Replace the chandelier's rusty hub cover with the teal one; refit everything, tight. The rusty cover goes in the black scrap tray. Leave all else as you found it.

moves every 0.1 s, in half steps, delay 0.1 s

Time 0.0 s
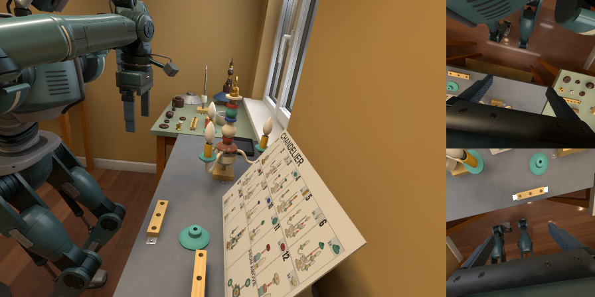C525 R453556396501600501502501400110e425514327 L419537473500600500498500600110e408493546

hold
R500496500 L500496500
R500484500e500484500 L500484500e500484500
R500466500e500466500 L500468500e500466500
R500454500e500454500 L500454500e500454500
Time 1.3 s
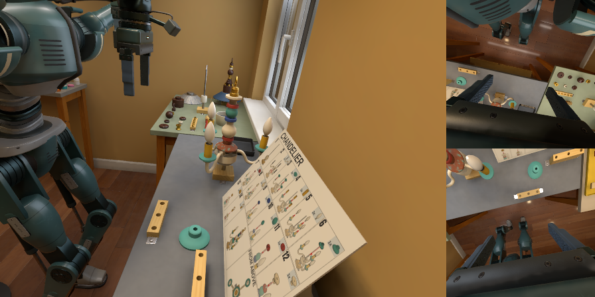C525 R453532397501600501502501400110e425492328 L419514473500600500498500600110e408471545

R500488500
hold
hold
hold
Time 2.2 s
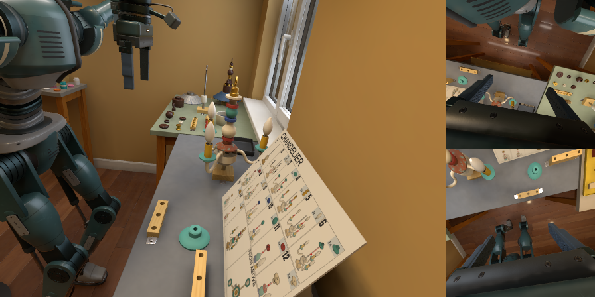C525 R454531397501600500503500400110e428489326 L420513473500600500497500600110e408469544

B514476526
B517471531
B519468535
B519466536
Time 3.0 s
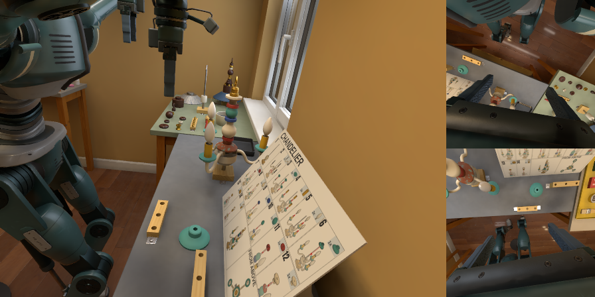C525 R476531391500600501521501402110e464489318 L428513460500600500478500598110e403469528

B510482520
B506489513
hold
hold
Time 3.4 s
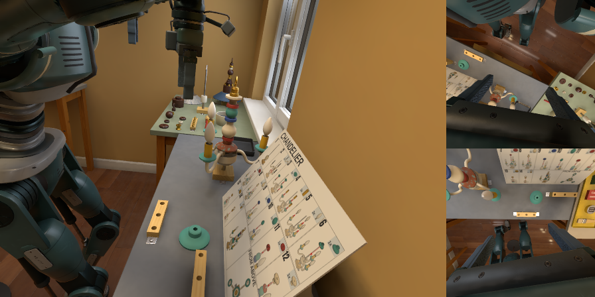C525 R483531391500600501527501404110e472489317 L431513457499600500473499596110e402469525

hold
hold
hold
hold
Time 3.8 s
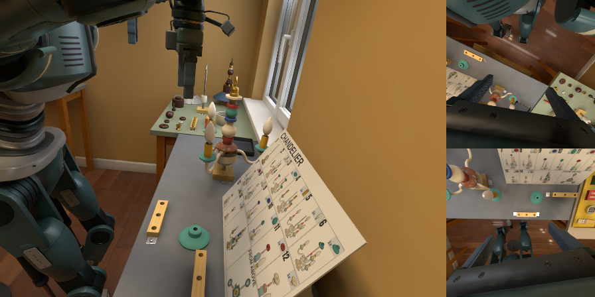C525 R482531391500600501526501404110e471489317 L431513457500600500473500596110e402469525

L498500497498500501500
L497502490494500502500
L495506479486500505500
L491508467480500510500
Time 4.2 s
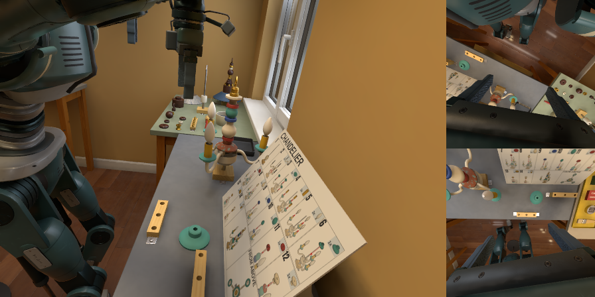C525 R482531391500600501526501404110e471489317 L430513455498600497473502596110e403469525

L487506455475500513500
L484504445469498515500e508512504
L481500437461494518500e506516508
L481494430456492522500e510522510
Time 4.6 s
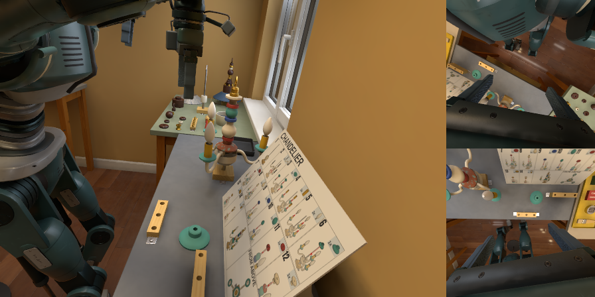C525 R482531391500600501526501404110e471489317 L427515443487596473470522593110e405472526

L481484423450490524500e514528509
L483472419446486527500e514532509
L489458417444482531500e514534512
L498446420442476535500e514536509
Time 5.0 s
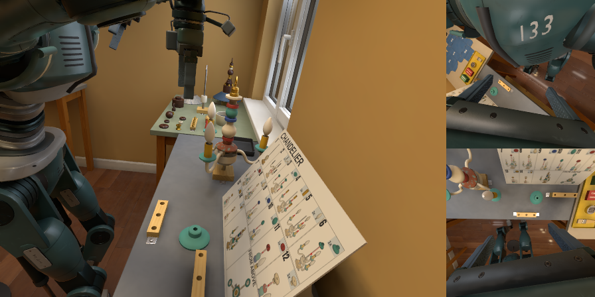C525 R482531391500600501526501404110e471489317 L424510429476579443457544579110e408478528

L510436426439470539500e513540511
L527426436439466545500e514544512
L547422449439460549500e513546511
L567424463442454552500e510548510
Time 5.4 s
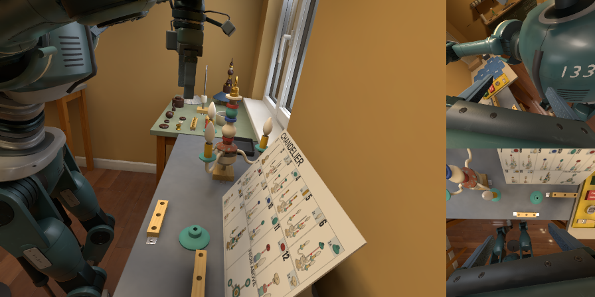C525 R482531391501600501526501404110e471489317 L427496413475538411428554544110e411487530

L586432479446450554500e508550511
L605448498451446558500e507552510
L618470516456444562500e503550510
L627496531462442563500
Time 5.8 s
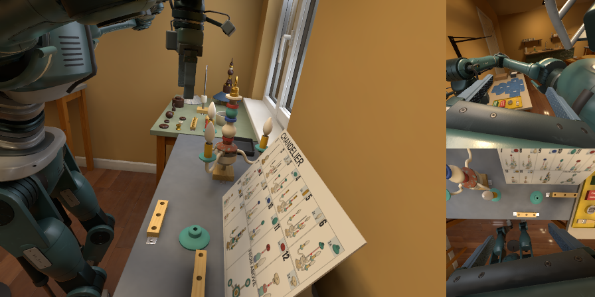C525 R482531391500600501526501404110e471489317 L446483410505497400403525495110e412497532

L627524546470440561500
L621548558478440558500
L611568568487440554500e491542509
L597586575497440550500e494544505
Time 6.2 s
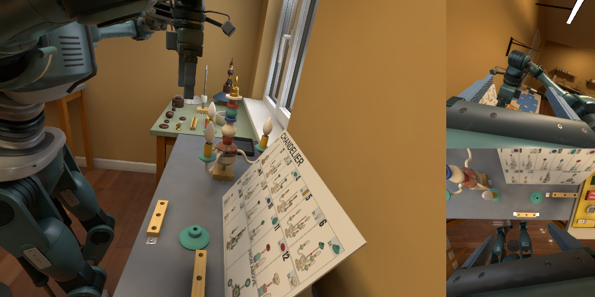C525 R482531391500600501526501404110e471489317 L475492422555491417418474449110e412507534

L580598583505442544500e489540505
L562598586513446535500e488532507
L545598589521452532500e485524506
L530590589527456527500e485522506
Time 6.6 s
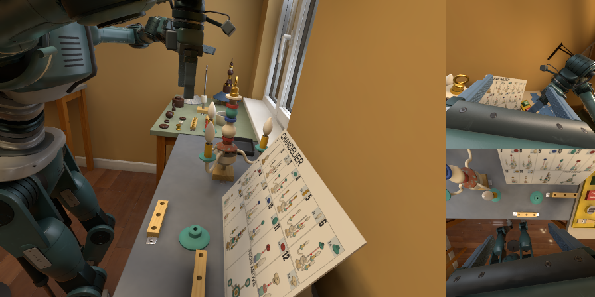C525 R482531391500600501526501404110e471489317 L489510438580513441450460423110e409514535

L518582589531460522500e485520506
L507576584533466521500e486518505
L502566580531470519500e488514504
L494554574530474518500e490512503
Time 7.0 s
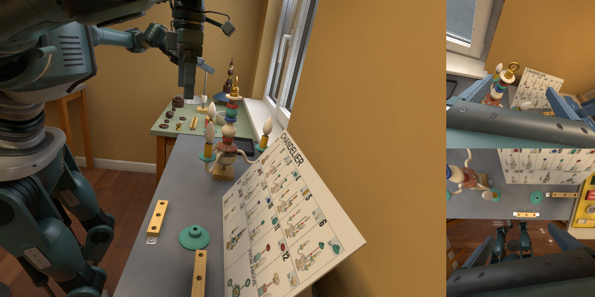C525 R482531391500600501526501404110e471489317 L492527456588537470479474406110e405518536

L489546567527478517500e490510503
L488540558526482516500e492506503
L487534549522486514500e494508499
L488524538517490510500e494508499
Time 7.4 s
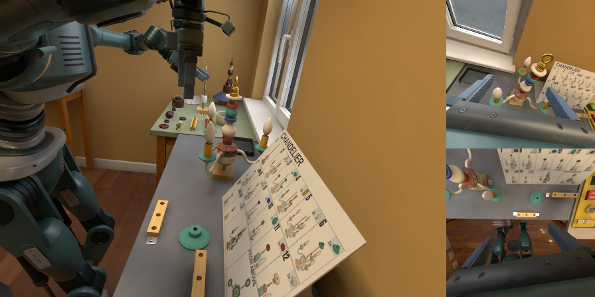C525 R482531391500600501526501404110e471489317 L490537470586551492496492400110e403520537

L488516528513492508500e496504501
L491512519509494506500e498502501
L497506510
hold
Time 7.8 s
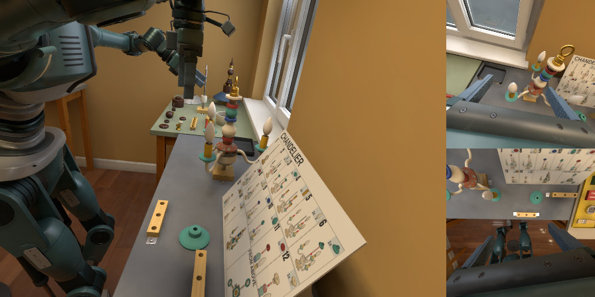C525 R482531391500600501526501404110e471489317 L488541475583556501501500400110e402520537

hold
hold
hold
R504498505500504500500
R511494512500512500500
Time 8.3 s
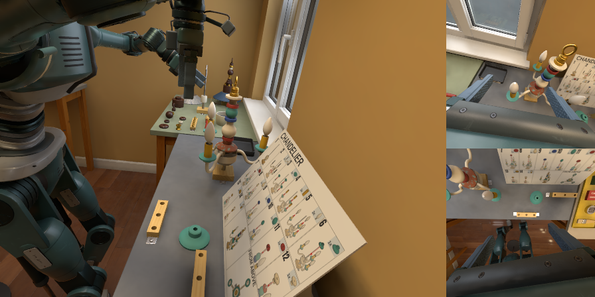C525 R482531392500600501525501403110e472489318 L488541475583556501501500400110e402520537

R521488522498520501500
R530484530500528503500
R535480538500536503500
R541478547498544501500
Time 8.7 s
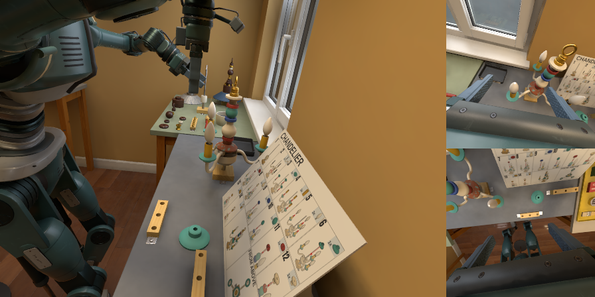C525 R488528398499600500506500400110e474487325 L488541475583556501501500400110e402520537

R543474555498552501500
R545472561498556501500
R544470564497560500500
R543470565497562500500
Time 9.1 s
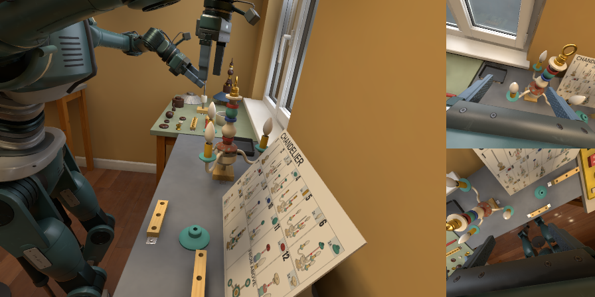C525 R497522410497600499466498406110e477482340 L488541475583556501501500400110e403520537

R539470568499562498500
R534470567498562497500
R527470564498562497500
R522474561499558496500
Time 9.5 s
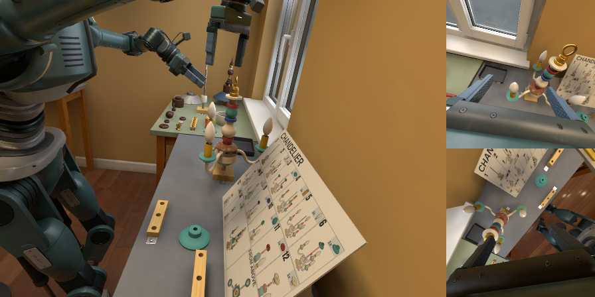C525 R505514426497600499424497436110e477478358 L488541475583556501501500400110e403520537

R518476556499554496500
R514478549500548497500
R509480543500542497500
R505484534502532496500
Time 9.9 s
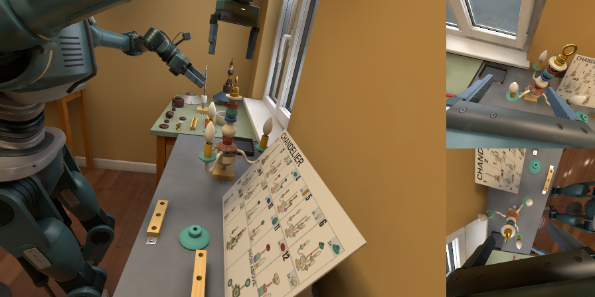C525 R508510436499600499406499465110e474476372 L488541475583556501501500400110e403520537

R503488525502524496500
R503492515500516497500
R500498507500508500500
hold
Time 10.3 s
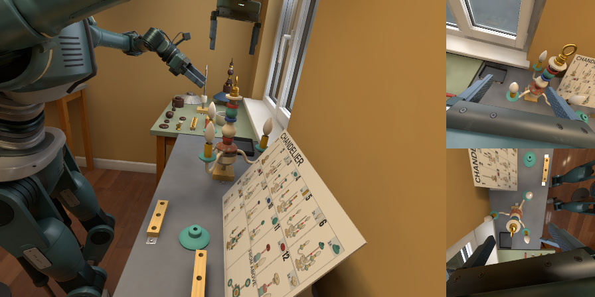C525 R508509439500600500403500474110e472475376 L488541475583556501501500400110e402520537

hold
hold
R505506506500516500460
R510514517500532500460
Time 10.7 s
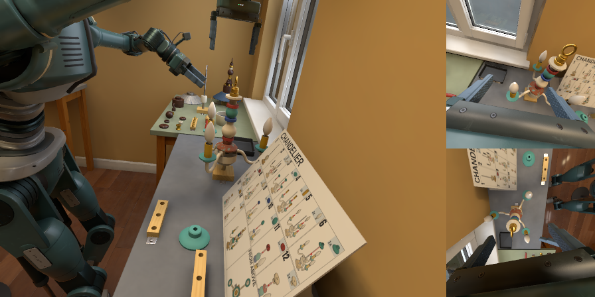C525 R509510440500600500402500482103e472475377 L488540475583556501501500400110e402520537

R519530533499540498460
R525542544499540498460
R523552542500540500465
R520560535500540500500
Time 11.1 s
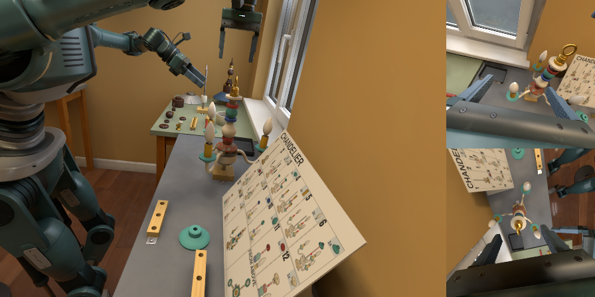C525 R513517447499600500400500508071e469481389 L488541475583556501501500400110e402520537

R514564519499540498500
R506564508500540497500
R500564500502540499500
R499562498500538500500
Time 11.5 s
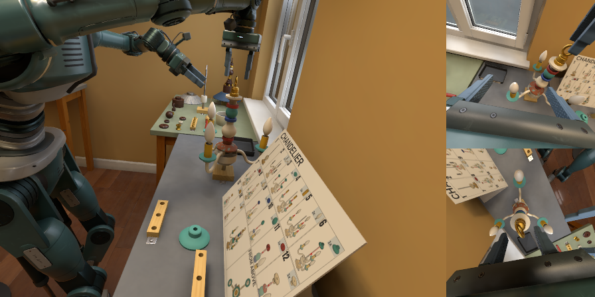C525 R514533450500600500408500540054e472487389 L488540475583556501501500400110e402520537

R500548500500540500500
R501532502500544500500
R500514500500566500500
R500504500499592498500e497492500
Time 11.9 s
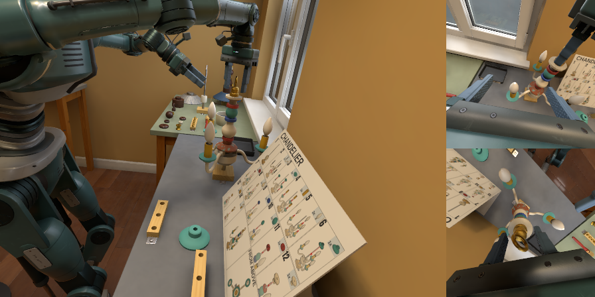C525 R514539450500600500427500568054e474490387 L488541475583556501501500400110e402520537

R500500500499604498500
R498500501500606500500
R500500500502606499500
R500498500499606498500
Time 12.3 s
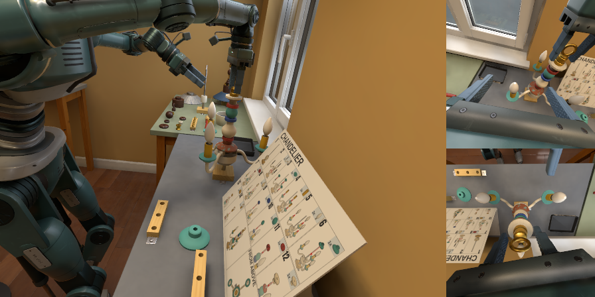C525 R514539450500600500495500600054e473489387 L488541475583556501501500400110e402520537

R500498500499606498500
R498500501499606498500
R499500498500606500500
R500500500500606500500
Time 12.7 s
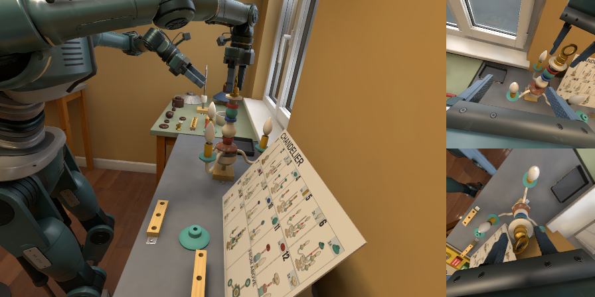C525 R514539450500600500566500575054e473487387 L488541475583556501501500400110e402520537

R502500499500608500500e494490505
R500500500499608498500
R500498500499606498500
R500500500500600500500
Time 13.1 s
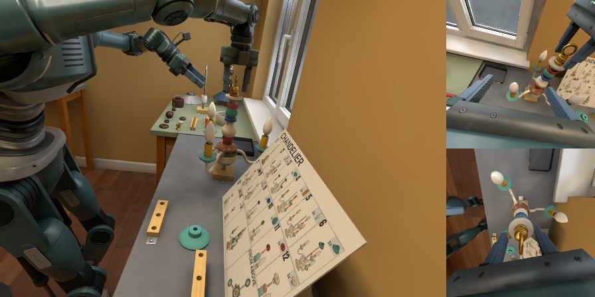C525 R514539450500600500600500506054e472486388 L488541475583556501501500400110e402520537

R500500500500564500500
R500500500
hold
hold
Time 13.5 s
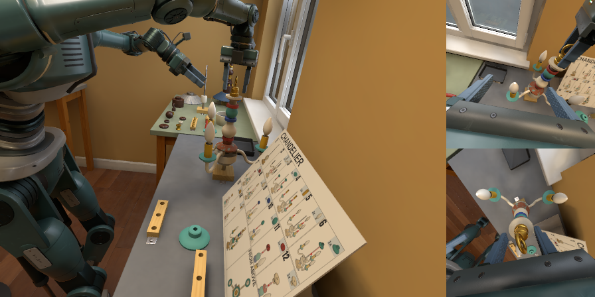C525 R514539450500600500597500478054e471485388 L488540475583556501501500400110e402520537

R503502500
R503504500
hold
hold
hold
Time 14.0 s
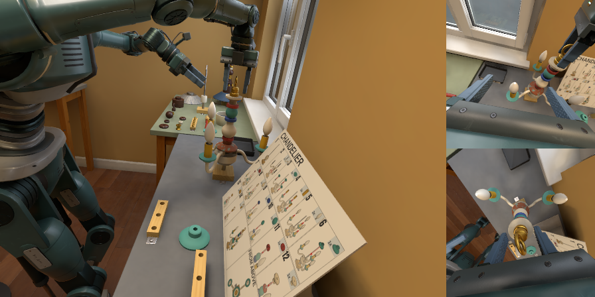C525 R515539450500600500598500478054e471486389 L488541475583556501501500400110e402520537

R500500500500500500460
R500500500500500500460
R500500500500500500460
R500500500500500500460
R500500500500500500463
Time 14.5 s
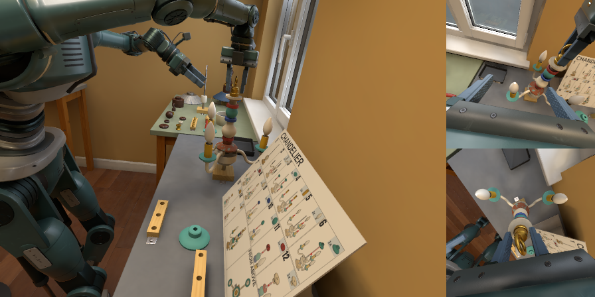C525 R515539450500600500598500478028e471486389 L488541475583556501501500400110e402520537

hold
hold
hold
R501500502500476500500
R501500502500434500500
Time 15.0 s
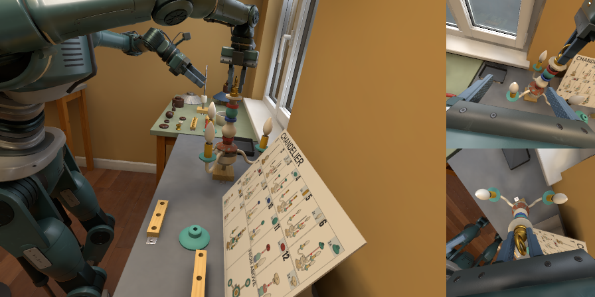C525 R515539450500600500598500479024e471486389 L488541475583556501501500400110e402520537

R500500500501400502500
R500500500501386502500
R500500500501386502500
R501500502501388502500
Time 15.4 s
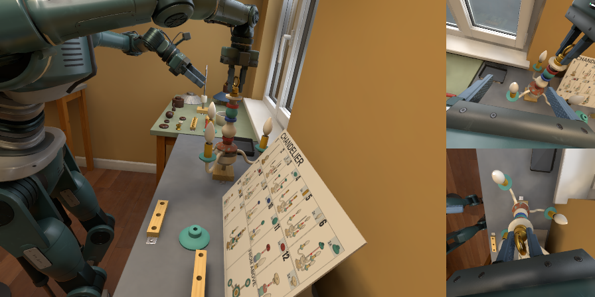C525 R515539450500600500588500548024e472487388 L488540475583556501501500400110e402520537

R501500502500388500500 L500500500
R501500502500388500500
R501500502500388500500
R501500502501390502500
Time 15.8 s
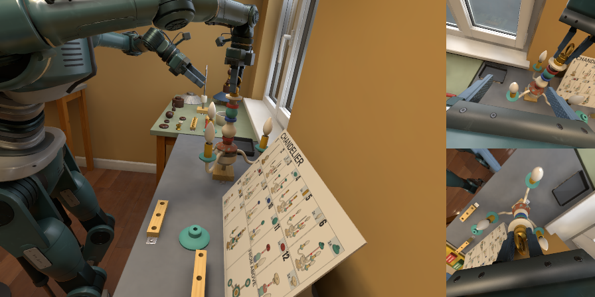C525 R515539450500600500525500597024e473489387 L488540475583556501501500400110e402520537

R501500502501390502500
R501500502500388500500
R501500502500388500500
R501500502500388500500
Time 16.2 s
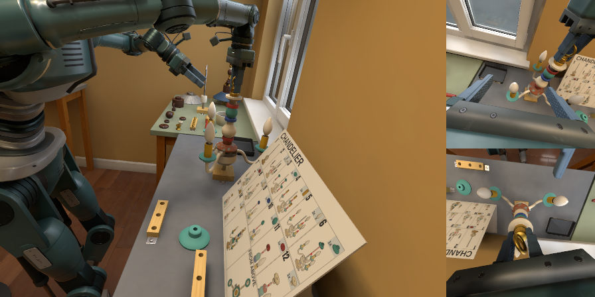C525 R515539450500600500447500585023e474490387 L488540475583556501501500400110e402520537

R500500500500388500500
R500500500501388502500
R500500500501388502500
R501500502501388502500
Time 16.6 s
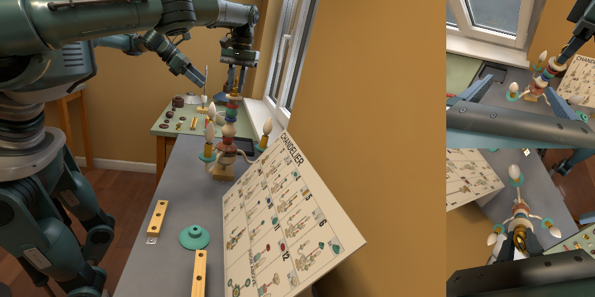C525 R515539450500600500402500519023e474491387 L488540475583556501501500400110e402520537

R501500502500388503500
R501500502500388503500
R501500502501388502500
R501500502501388502500e499498498
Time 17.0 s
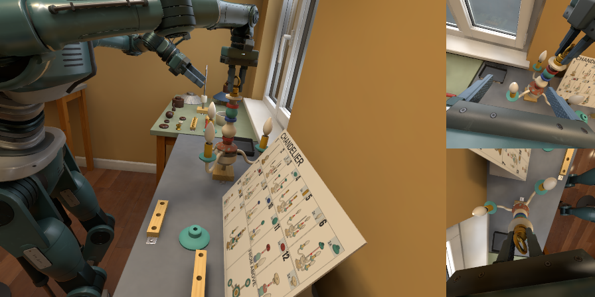C525 R515539450500600500419500442023e474492387 L488540475583556501501500400110e402520537

R501500502501388502500
R501500502500388500500
R501500502500390500500
R501500502501390502500
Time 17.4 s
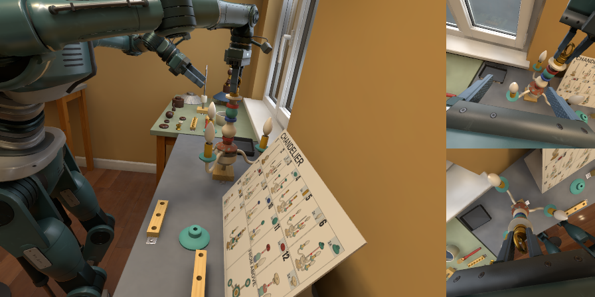C525 R515539450500600500487500401023e475492387 L488540475583556501501500400110e402520537

R501500502501388502500
R501500502500388500500
R501500502500412500500
R501500502500456500500
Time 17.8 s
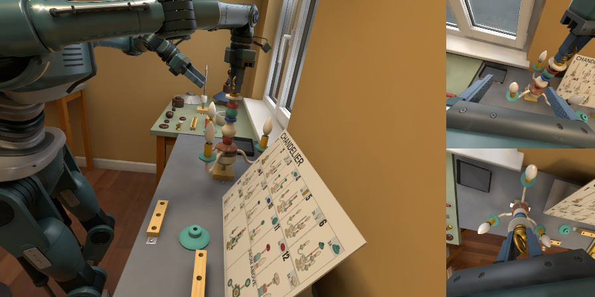C525 R515539450500600500566500425023e475493386 L488540475583556501501500400110e402520537

hold
hold
R501500502500500500523
hold
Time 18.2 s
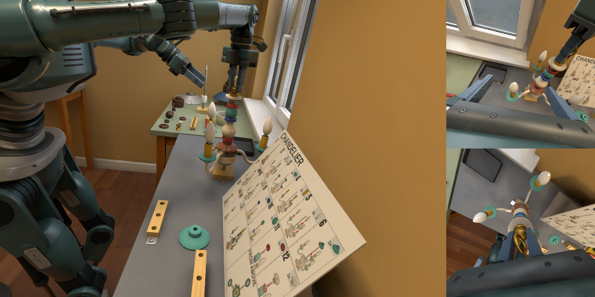C525 R515539450500600500570500429024e475493386 L488540475583556501501500400110e402520537

hold
hold
R500500500500508500500
R500500500500546500500
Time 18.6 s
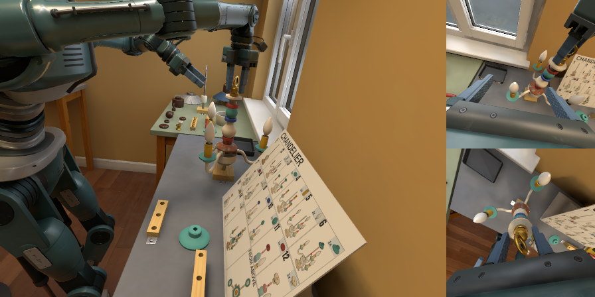C525 R515539450500600500570500428046e475493387 L488540475583556501501500400110e402520537

R500500500500588500500
R500500500500608500500
R500500500500612500500
R500500500500612500500
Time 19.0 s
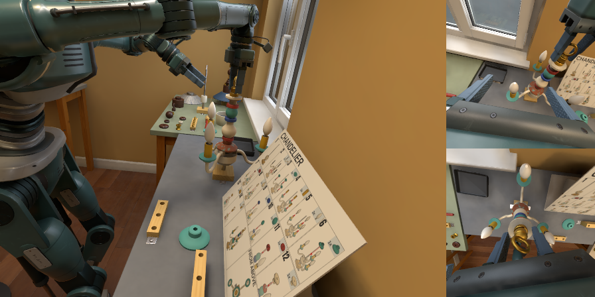C525 R515539450500600500505500400046e475493387 L488540475583556501501500400110e402520537

R500500500499612498500
R500500500499612498500
R500500500499612498500e496490501
R500500500500612500500
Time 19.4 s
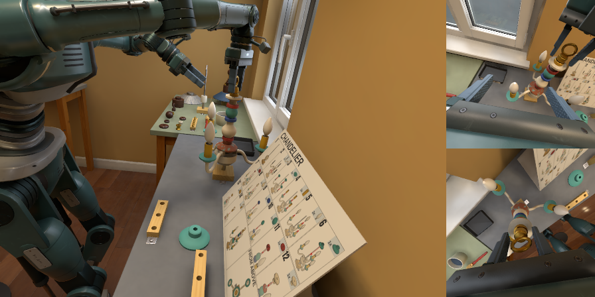C525 R515539450500600500438500422046e474492387 L488540475583556501501500400110e402520537

R500500500500612500500
R500500500499612498500
R500500500499612498500
R500500500500612497500
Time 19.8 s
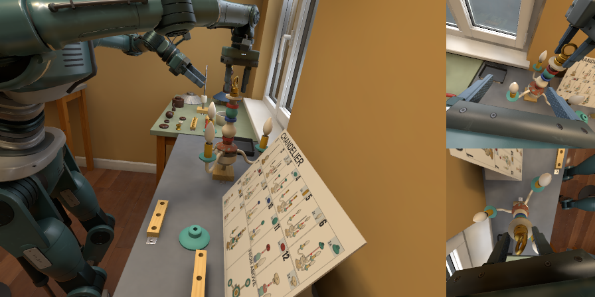C525 R515539450500600499400500492046e474491387 L488540475583556501501500400110e402520537

R500500500500614497500
R500500500500614500500
R500500500500612500500
R500500500500612500500
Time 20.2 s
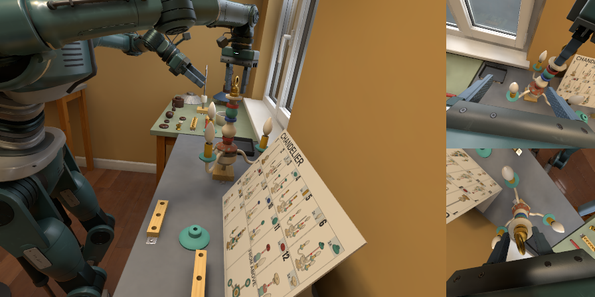C525 R515539450500600500427500568046e474490387 L488540475583556501501500400110e402520537

R500500500499612498500
R500500500499612498500
R500500500500612500500e496488501
R500500500500612500500
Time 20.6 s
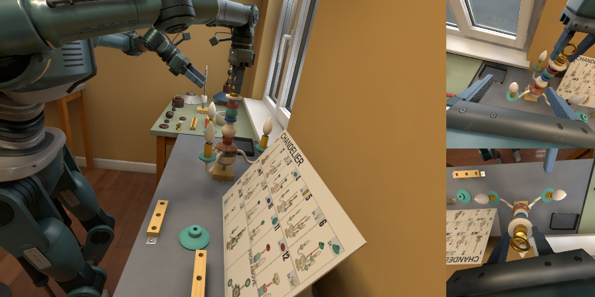C525 R515539450500600500510500599046e473489387 L488540475583556501501500400110e402520537

R500498500499612498500
R500500500499612498500
R500500500500612500500
R500500500500612500500
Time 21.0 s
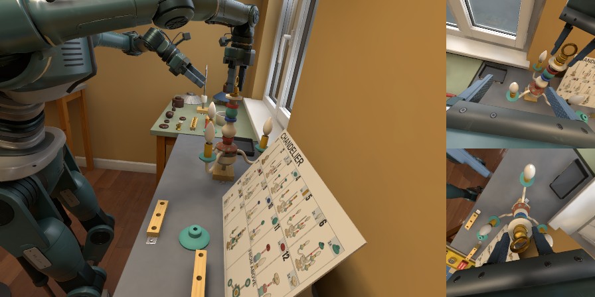C525 R515539450500600500573500568046e472487388 L488540475583556501501500400110e402520537

R500500500499614498500
R500500500499612498500
R499500498500604500500
R499500498500568500500
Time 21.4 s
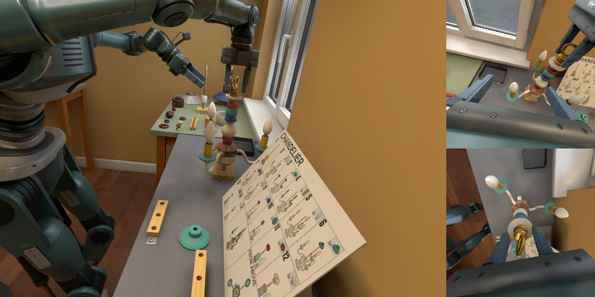C525 R515539450500600500600500493046e472486388 L488540475583556501501500400110e402520537

hold
hold
hold
R500500500500500500460
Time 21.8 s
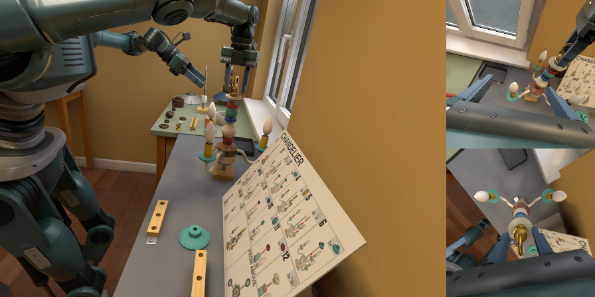C525 R515539450500600500596500473046e472486388 L488540475583556501501500400110e402520537

R500500500500500500460
R500500500500500500460
R500500500500500500466
hold
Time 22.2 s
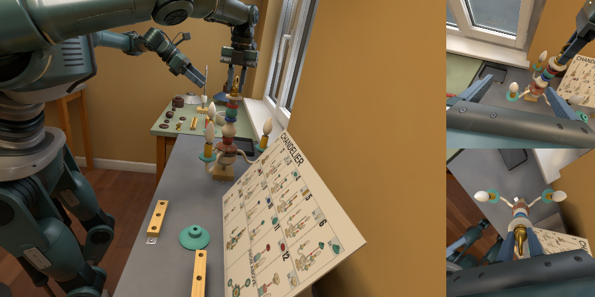C525 R515539450500600500596500473025e472486388 L488540475583556501501500400110e402520537

hold
R500500500500474500500
R500500500500432500500
R500500500501400502500
